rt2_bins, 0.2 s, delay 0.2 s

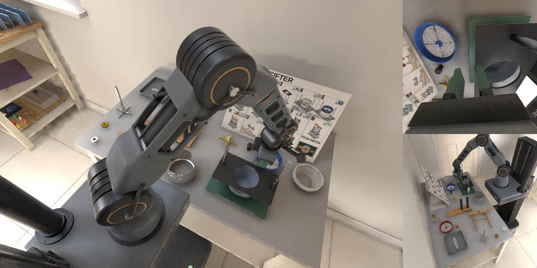R 416 -261 125, 0 0 -100, -99 -13 -1, 27. Base. Camera -36 -217 741, 57 25 -78, 45 -89 5

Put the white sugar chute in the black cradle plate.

0 153 92 119 129 128 185 181 128 128 128
